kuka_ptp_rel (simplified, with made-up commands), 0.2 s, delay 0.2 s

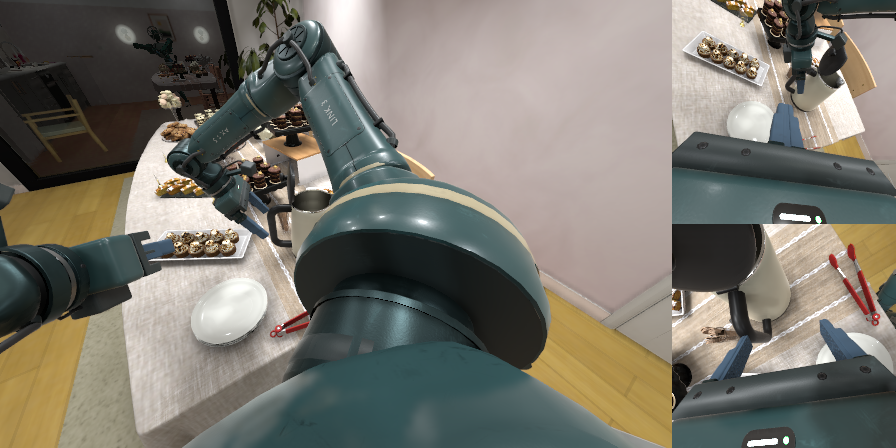R joints -51 136 22 88 -65 87 -14, 403 -441 938, -42 -29 -86, -56 83 -1, 95. L joints 100 9 -91 110 -120 40 -114, 379 -205 1068, 28 -80 -54, -86 -46 24, 0. Torso joints 364. Camera 60 -80 1303, 28 -72 -63, -93 -36 0

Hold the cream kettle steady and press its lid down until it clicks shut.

R: PTP_REL {A1 -4.19, A2 0.35, A3 0.28, A4 -6.47, A5 0.18, A6 -0.77, A7 -3.79}
R: GRIP(50.1)
